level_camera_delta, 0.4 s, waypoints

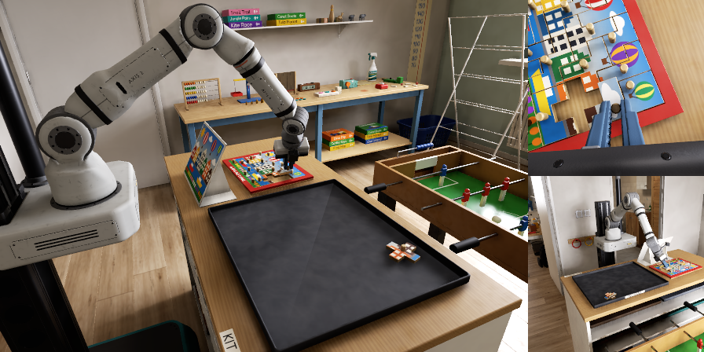R 63 469 1079, -8 87 49, 99 0 15, 10. Base. Camera 536, -2 42 91, 100 5 0

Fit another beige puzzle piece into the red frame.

R501506499500500500490
